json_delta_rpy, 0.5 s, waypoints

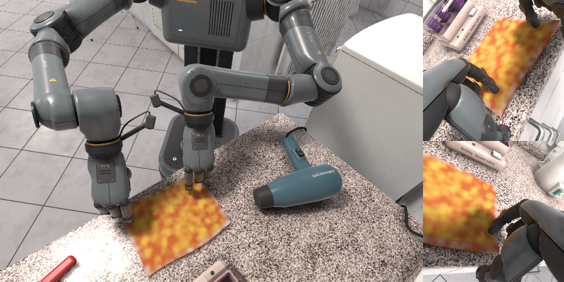R 679 -85 822, -8 -3 -100, 96 28 -9, 34, tips 17 13 124, 27 82 126, 6 44 75, -13 40 67. L 576 44 823, -12 -3 -99, -95 -27 13, 34, tips 17 -13 123, 27 -82 125, 6 -44 75, -13 -40 67. Camera 916 98 1354, -64 -3 -77, -13 99 7

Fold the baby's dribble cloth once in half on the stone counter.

{"right": {"position": {"x": -29.2, "y": -37.8, "z": -15.2}, "rotation": {"roll": 7.1, "pitch": -22.1, "yaw": -1.9}, "thumb": {"thumb_x": 0.1, "thumb_y": 0.0, "thumb_z": 0.0}, "index": {"index_x": 0.0, "index_y": -3.1, "index_z": -0.9}, "middle": {"middle_x": 0.0, "middle_y": 0.0, "middle_z": 0.1}, "ring": {"ring_x": 0.0, "ring_y": 0.0, "ring_z": 0.1}}, "left": {"position": {"x": -34.1, "y": -42.1, "z": -13.1}, "rotation": {"roll": 7.3, "pitch": -22.7, "yaw": -1.8}, "grip": 0.34, "thumb": {"thumb_x": -0.4, "thumb_y": -0.3, "thumb_z": 0.1}, "index": {"index_x": 0.0, "index_y": 2.3, "index_z": -0.8}, "middle": {"middle_x": 0.0, "middle_y": 0.0, "middle_z": 0.1}, "ring": {"ring_x": 0.0, "ring_y": 0.0, "ring_z": 0.1}}}
